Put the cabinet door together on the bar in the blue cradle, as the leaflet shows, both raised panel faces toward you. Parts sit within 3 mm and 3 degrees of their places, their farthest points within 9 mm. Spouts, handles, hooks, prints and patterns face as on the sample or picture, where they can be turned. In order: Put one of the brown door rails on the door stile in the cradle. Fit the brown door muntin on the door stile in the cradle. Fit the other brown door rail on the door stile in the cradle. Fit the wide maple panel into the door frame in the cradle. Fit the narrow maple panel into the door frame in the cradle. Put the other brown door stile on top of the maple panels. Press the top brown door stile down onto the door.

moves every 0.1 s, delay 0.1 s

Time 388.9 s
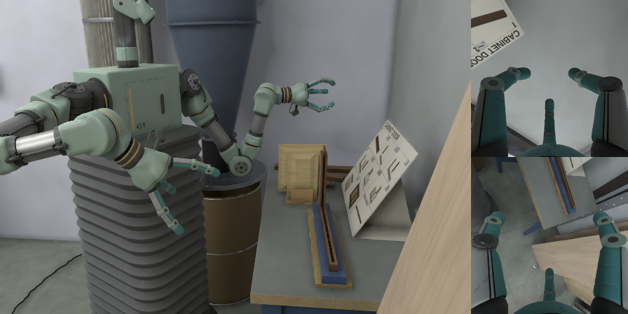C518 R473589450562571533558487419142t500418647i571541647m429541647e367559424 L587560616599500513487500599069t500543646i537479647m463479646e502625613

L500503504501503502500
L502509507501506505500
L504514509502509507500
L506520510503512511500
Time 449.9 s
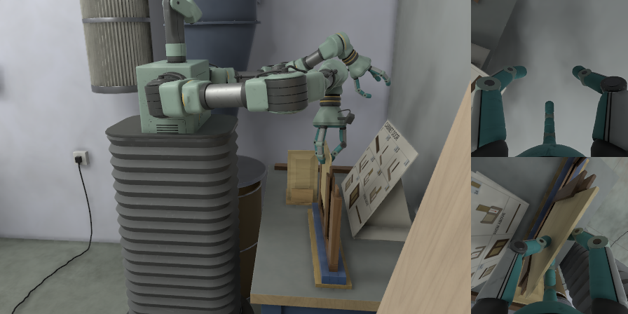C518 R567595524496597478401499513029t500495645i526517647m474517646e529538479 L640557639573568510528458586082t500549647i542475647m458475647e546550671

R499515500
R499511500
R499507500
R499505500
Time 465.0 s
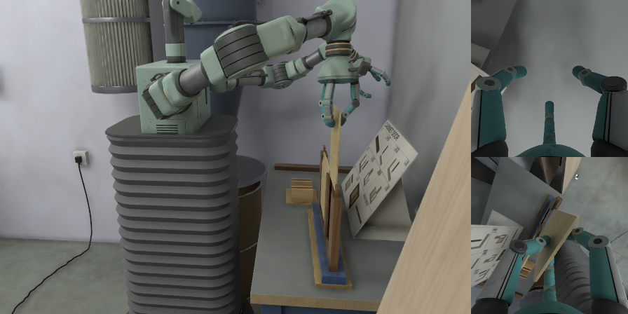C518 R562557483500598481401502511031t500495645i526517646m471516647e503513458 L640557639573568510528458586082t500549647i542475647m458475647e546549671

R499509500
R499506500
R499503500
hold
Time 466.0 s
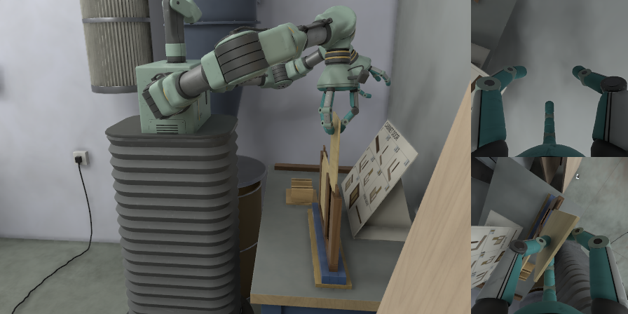C518 R562561483500598481401502511031t500495645i526517646m471516647e503517456 L640557639573568510528458586082t500549647i542475647m458475647e546549671

R498527500
R498534500
R499537500
R499538500
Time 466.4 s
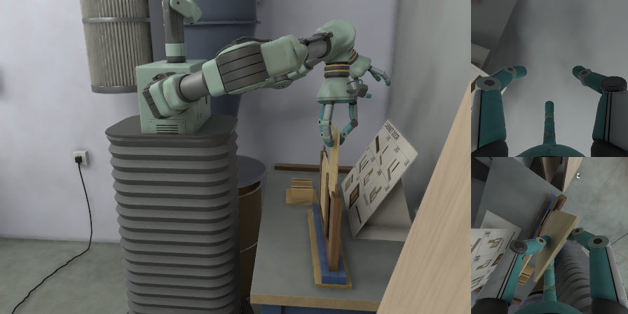C518 R562572483500598481401502511031t500495645i526517646m471516647e504524454 L640557639573568510528458586082t500549647i542475647m458475647e546549671

R499538500
R498538500
R498538500
R498536500
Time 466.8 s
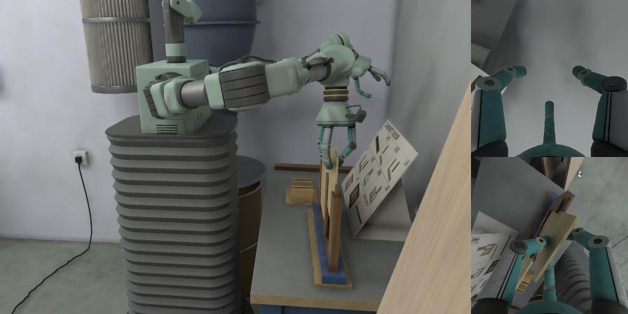C518 R562586483500598481401502511031t500495645i526517646m471516647e504533452 L640557639573568510528458586082t500549647i542475647m458475647e546549671

R499533500
R499527500
R499521501
R499515501
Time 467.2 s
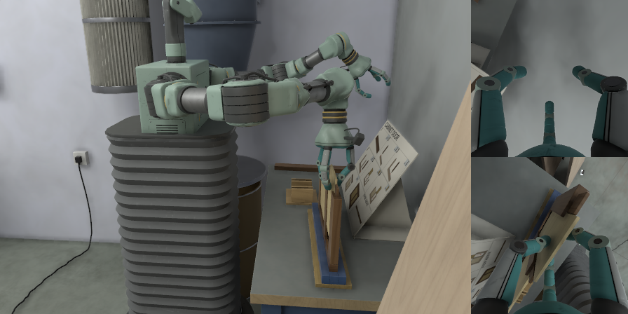C518 R562598483500598481401502511031t500495645i526517646m471516647e505540452 L640557639573568510528458586082t500549647i542475647m458475647e546549671

R499511501
R498508500
R498505500
hold
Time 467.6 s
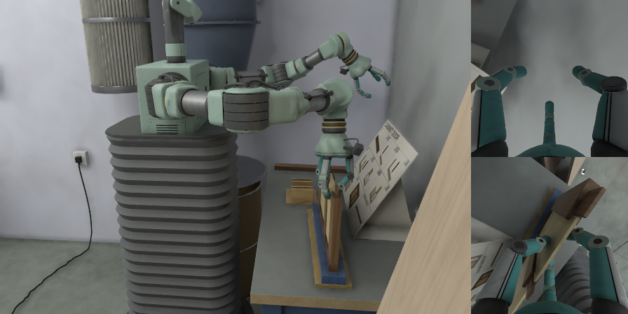C518 R562603483500598481401502511031t500495645i526517646m471516647e505542452 L640557639573568510528458586082t500549647i542475647m458475647e546549671

hold
hold
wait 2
Rt500505497i500499500m501500500 L496502501500500501500t500497500i497502500m503502500
Rt500499500i500500501m501500500 L492506503499499502500t500489499i486508498m514508498
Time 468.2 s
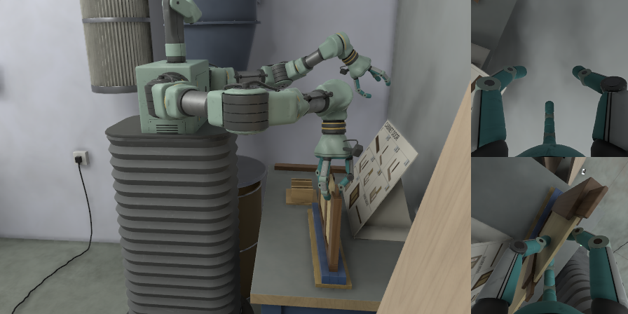C518 R562603483500598481401502511031t500495645i526517646m471516647e505542452 L640557639573568510528458586082t500549647i542475647m458475647e546549671

R498500500t500498500i501500500m498500500 L487514506498498505500t500496500i495503500m505503500
Rt500497500i503500500m497500500 L482521508497498507500t500501500i501500500m499499500
R497499500t500497500i504501500m496501500 L476531511497497510500i506497501
R498497500t500487501i508503500m493504500 L471539513496496512500t500502500
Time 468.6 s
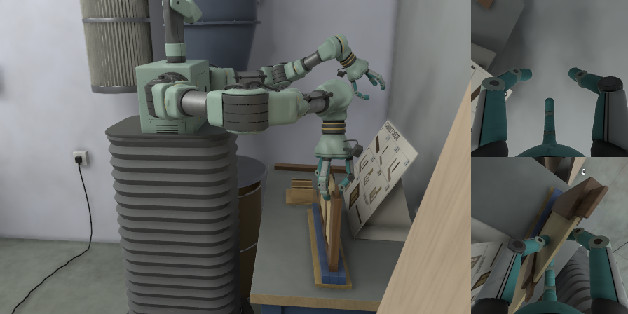C518 R561603483500598481401502511034t500492645i527518647m470517647e505542452 L636562641569571510528461588069t500544646i536479646m464479646e545551673

R497493500t500474501i510505500m490506500 L468545515496496514500
R498489501i507503500m494504500 L467548515495496515500
R498483501i502500500m499501500 L466549514495496516500
R498477501i498498500m503498500 L466550514495495516500
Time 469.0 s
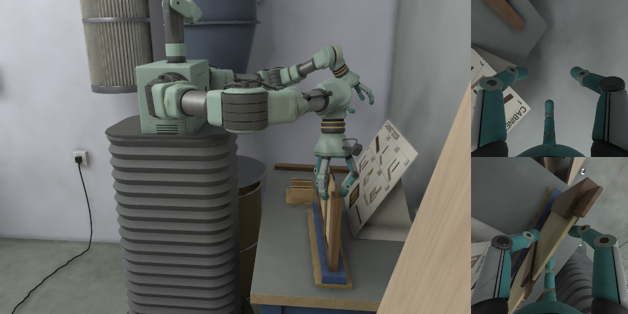C518 R561601483500598481401502511064t500468646i537522647m462522647e504540451 L624580647555583509530470591075t500546646i540477647m461477646e539557682

R497471500i495497500m505497500 L467550514496495516500
R497467500i494496500m506497500 L467551514495495515500
R497467500m505497500 L467550514495495515500
R497471500 L466551514495495515500
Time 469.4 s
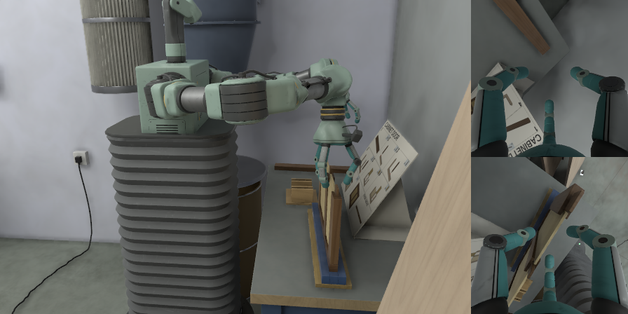C518 R560591483500598481401502511058t500465646i532519647m467519647e504534452 L613599652537593508529481594075t500546646i540477647m461477646e534563688

R497478500 L467550514495495516500
R498485500 L467551514495496516500
R499491500 L468550513495496515500
L469549512496496514500
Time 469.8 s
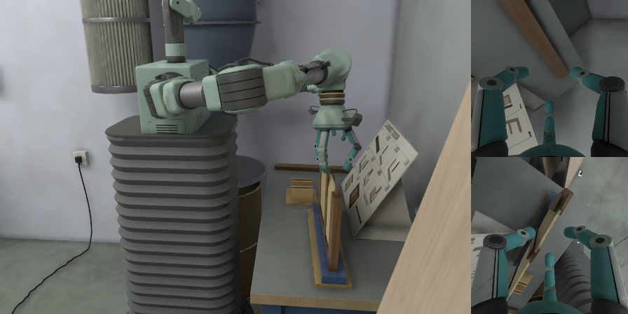C518 R560584483500598481401502511054t500465646i530517647m469518647e503530452 L601618658518598504526491596075t500546646i540477647m461477646e529569692

L473547511497496512500
L478543509497497510500
L484536507498498507500
L489528504498498504500
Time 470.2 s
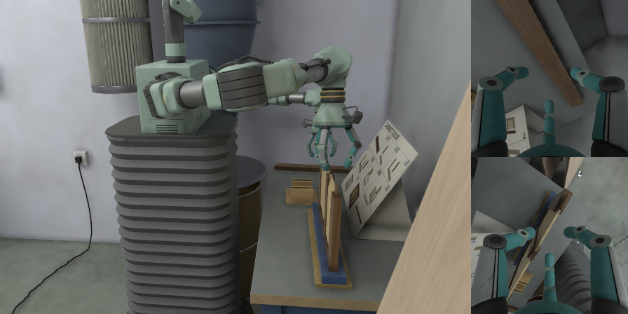C518 R560583483500598481401502511054t500465646i530517647m469518647e503530452 L592633661504600501523498597075t500546646i540477647m461477646e526573693

L494519502499499502500
L497511500
L499504500
hold
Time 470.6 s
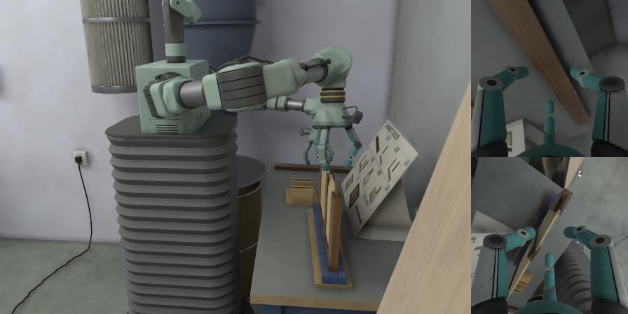C518 R560583483500598481401502511054t500465646i530517647m469518647e503530452 L589642663500600500521500598075t500546646i540477647m461477646e525577692

L499499500
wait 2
L499502500
L499506500
L499513500
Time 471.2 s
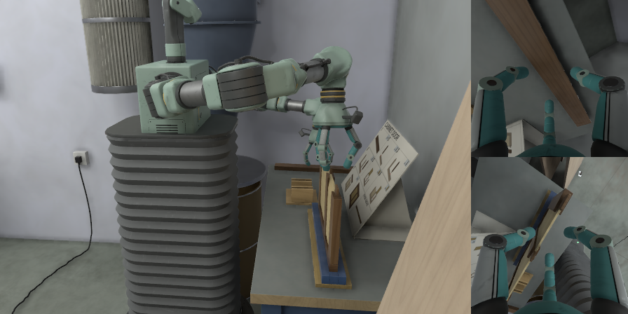C518 R560583483500598481401502511054t500465646i530517647m469518647e503530452 L590643663500600500521500598075t500546646i540477647m461477646e525578692

L499518499501500500500
L499517499
L500512499
L499506500
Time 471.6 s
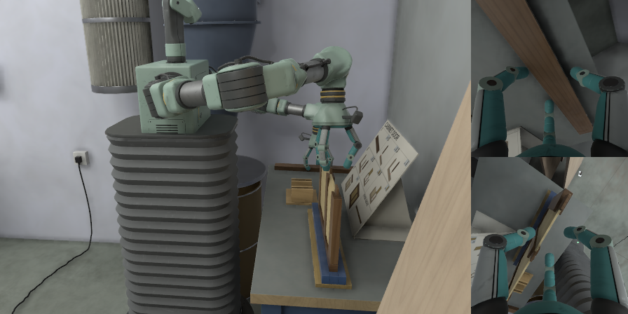C518 R560583483500598481401502511054t500465646i530517647m469518647e503530452 L590649663500600500521500598075t500546646i540477647m461477646e525581690

hold
hold
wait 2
Lt500492500i493504500m507504500
Lt500488500i490506500m510506500
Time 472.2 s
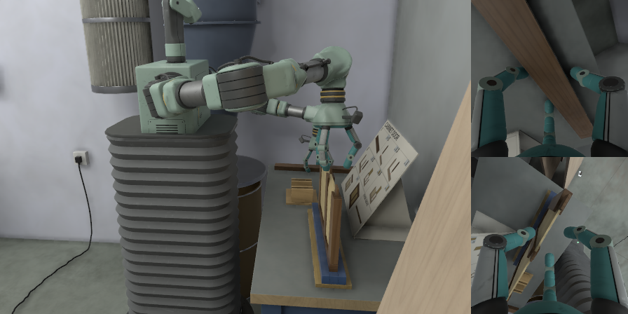C518 R560583483500598481401502511054t500465646i530517647m469518647e503530452 L590650663500600500521500598075t500546646i539477647m461477646e525581690

Lt500488500i490506500m510506500
Lt500488500i489506500m510506500
Lt500495498i493504498m507504498
Lt500483494i478513491m522514491
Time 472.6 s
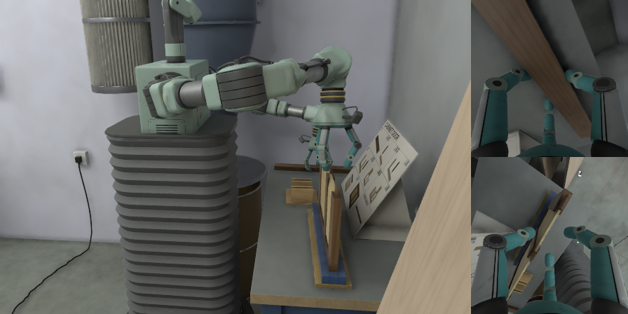C518 R560583483500598481401502511054t500465646i530517647m469518647e503530452 L590650663500600500521500598057t500536647i532481647m468481647e525581690

Lt500471487i466521480m534522480
Lt500468485i468522479m532523479
Lt500464483i475523483m526524482
Lt500465484i486524489m516524487
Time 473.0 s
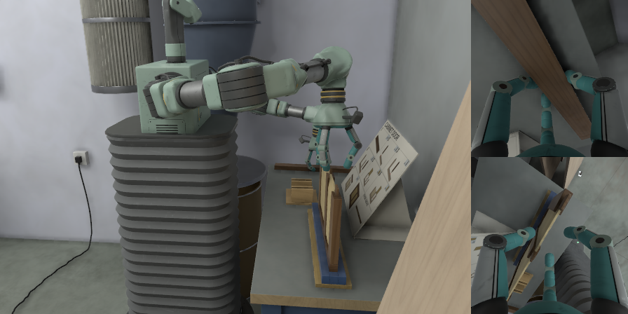C518 R560583483500598481401502511054t500465646i530517647m469518647e503530452 L590651663500600501521499598035t500535646i512483640m488483641e525581690

Li490525491m512525489
Li491525490m511526488
hold
Lt500466485i494526491m508526489
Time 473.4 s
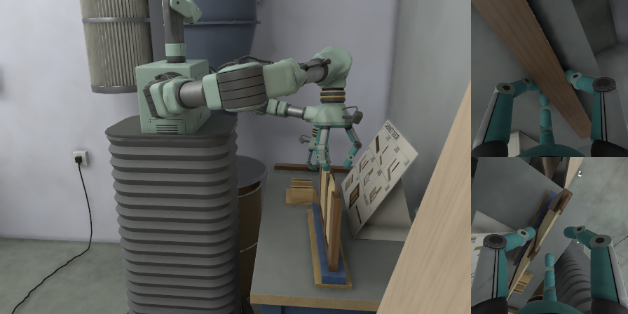C518 R560583483500598481401502511054t500465646i530517647m469518647e503530452 L590651663500600501521499598034t500535646i511483641m488483642e525581690

Li496526492m507526490
Lt500467485i497526492m505526490
L500498499i498526493m504526491
Li500525493m503526491
Lt500465484i499526492m503527491
Lt500463483i499527492
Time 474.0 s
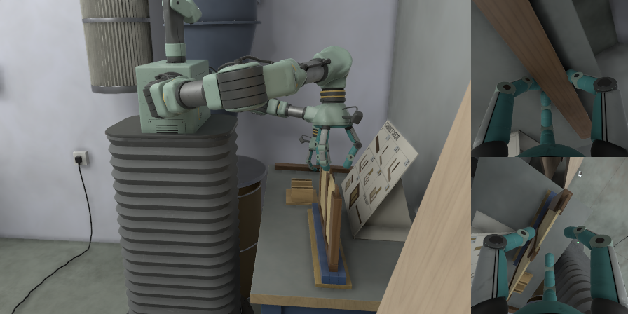C518 R560583483500598481401502511054t500465646i530517647m469518647e503530452 L590651662500600501521499598034t500537646i512486642m487486642e525581690

Lm503528490
Li500528492
L498497500t500462482m503528490
L498492500
L499484500
L499474498500499500500
L498467496501497500500
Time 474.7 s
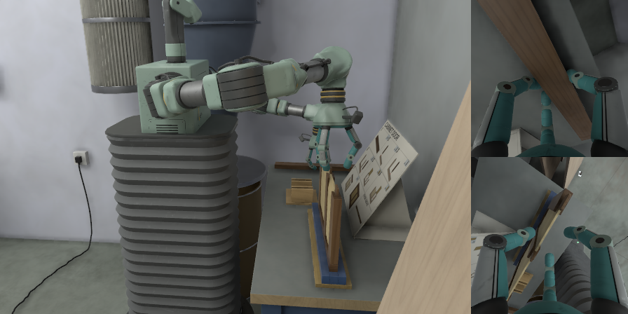C518 R560583483500598481401502511054t500465646i530517647m469518647e503530452 L590648662500600500521500598034t500537646i513486642m488486642e525580690

L494468488502492501500
L491474482503487502500
L489481476504482503500
L488485473504479504500
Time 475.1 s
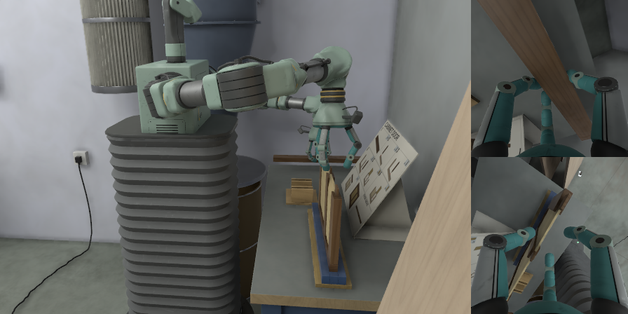C518 R560583483500598481401502511054t500465646i530517647m469518647e503530452 L587637657498600504507497600034t500537646i513486642m488486642e527574691

L488487471504478504500
L488487470504478504500
L488487471505478504500
L487487471505478504500i500527492m502528491
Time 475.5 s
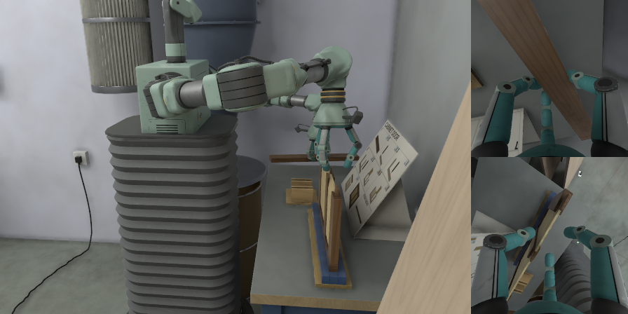C518 R560583483500598481401502511054t500465646i530517647m469518647e503530452 L583633647492599508481491598034t500537646i513486642m488486642e532571687

L487488471505478504500
L487488472504478504500e516491483
L487488472504478503500e515492483
L487487472504478503500
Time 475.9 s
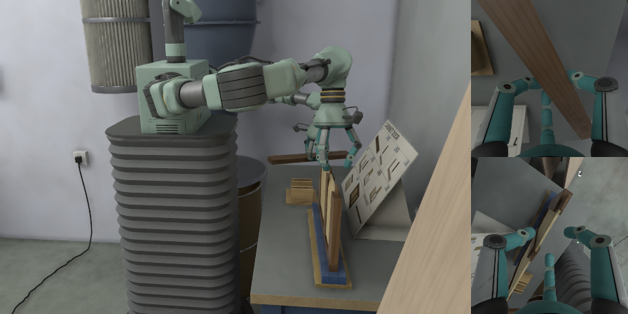C518 R560583483500598481401502511054t500465646i530517647m469518647e503530452 L578630639486598510459485590034t500537646i513486643m488486643e536567683

L488487472505478503500
L488488472505477504500
L488488472505477504500
L487488472504478504500m501527491
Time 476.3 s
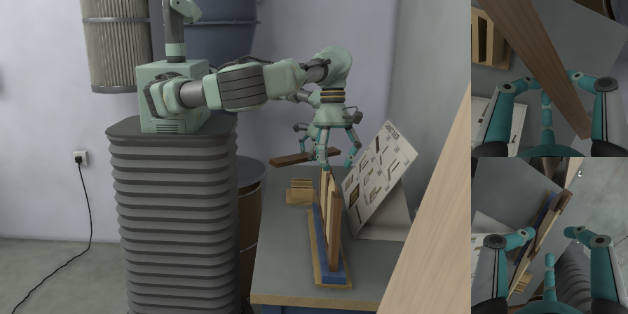C518 R560583483500598481401502511054t500465646i530517647m469518647e503530452 L574626629479597511436478574034t500537646i513486643m488486643e541563678

L487487473504478504500
L487487472504478504500t500461481i501526492
L488487473504478503500
L488488472505478503500
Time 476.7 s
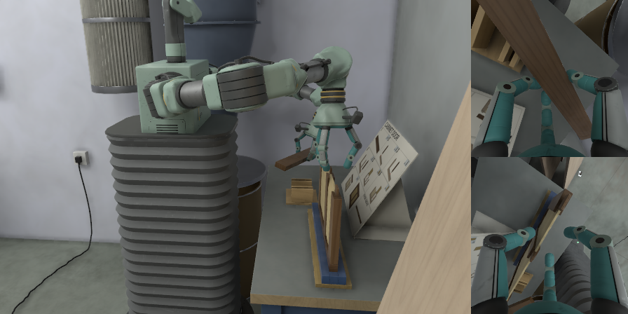C518 R560583483500598481401502511054t500465646i530517647m469518647e503530452 L569622619472595510420471553034t500537646i513486643m488486643e545557672

L488488473505478503500
L487488472504478504500
L487488473504479504500
L488488475504480504500
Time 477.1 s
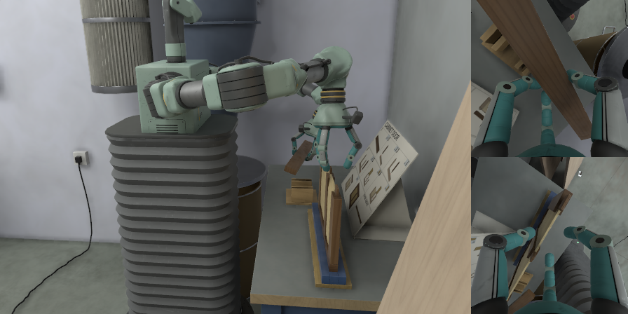C518 R560583483500598481401502511054t500465646i530517647m469518647e503530452 L563618607465593506410464524034t500537646i513486643m488486643e549551664

L490490480503483503500
L493492486502488502500
L495496492501493501500
hold
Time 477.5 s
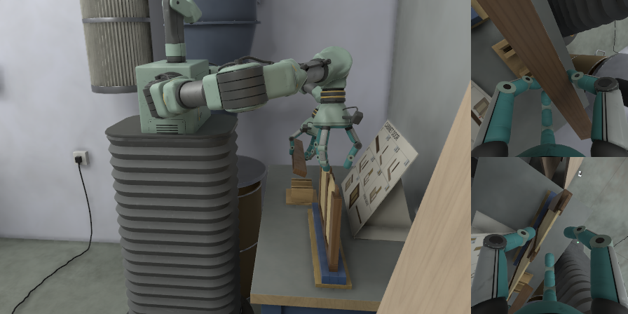C518 R560583483500598481401502511054t500465646i530517647m469518647e503530452 L561616602461592504408461508034t500537646i513486643m488486643e550549661

Li501526493m500527492
L499498501
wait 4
L499499502
hold
hold
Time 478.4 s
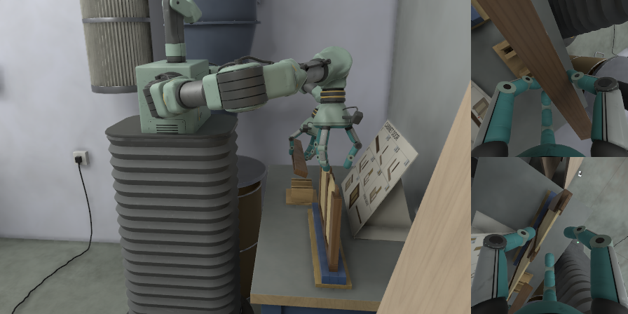C518 R560583483500598481401502511054t500465646i530517647m469518647e503530452 L560615601461592503408461507034t500537646i513486643m487486643e550548661

hold
R498497502501501500500t500495500i504502500m497502500 L498496498500501498500e500504499
R498496505503502501500t500489500i509505500m492505500 L497493495500501496500e501502497
R498492508505505502500e506505504 L494489490499502493500e500497498
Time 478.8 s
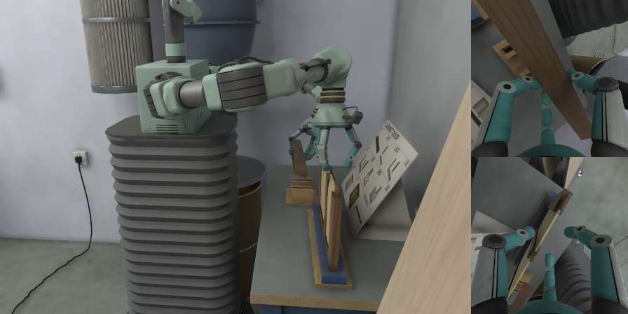C518 R560583483500598482401502512058t500463646i532518647m468519647e503530452 L560615601462593503408462507034t500537646i513486643m487486643e550549661

R499489512507507502500e507504505 L493485485499503489500
R501486516510509503500 L492480479498505485500
R502481520513511504500 L492474473498506482500
R504478523515513505500 L492472470497506480500
